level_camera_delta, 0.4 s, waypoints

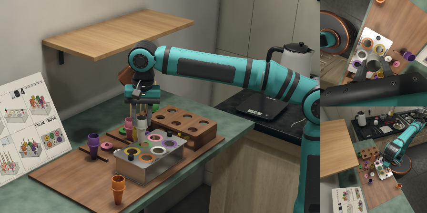R -27 794 1533, 0 100 0, -100 0 -5, 36. Camera 1885, 2 43 90, 100 -4 0

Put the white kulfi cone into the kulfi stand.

R558526512500500500495
